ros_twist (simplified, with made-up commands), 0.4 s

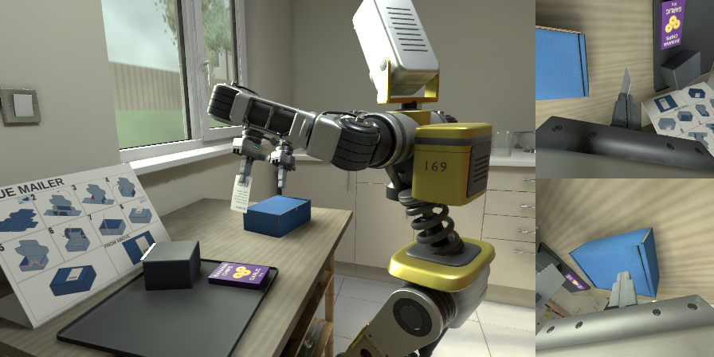R 547 -58 130, -28 41 -87, 10 -88 -46, 0. L 473 182 200, -4 34 -94, -9 93 34, 0. Base. Camera -329 790 403, 73 -65 -20, -67 -74 -3

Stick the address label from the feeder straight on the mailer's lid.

right_twist: {linear: {x: 0.000, y: 0.000, z: 0.000}, angular: {x: 0.00, y: 0.00, z: 0.00}}
right_gripper: {position: 0.000}
left_twist: {linear: {x: 0.049, y: -0.215, z: 0.005}, angular: {x: 0.01, y: -0.01, z: -1.71}}
left_gripper: {position: 0.000}
cmd_vel: {linear: {x: 0.000, y: 0.000}, angular: {z: 0.000}}
